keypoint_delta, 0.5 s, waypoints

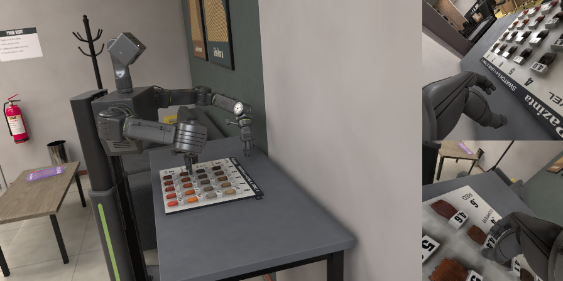R -162 587 1380, 0 100 0, -22 0 98, 22, tips 13 20 105, 18 55 105, 5 54 104, -9 36 47, -18 36 43. L 97 549 1435, 0 100 0, -4 0 100, 52, tips 12 -7 105, 20 -71 105, 5 -72 105, -8 -34 55, -18 -33 50. Base. Camera 602, -4 31 95, 99 11 0

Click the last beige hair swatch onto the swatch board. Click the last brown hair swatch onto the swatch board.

R500509500497499512503500484t503532487i499484494m500486494r500500500l500500500 L501500500499501505500501496t500500500i500500500m500500500r500500500l500500500 B500500500
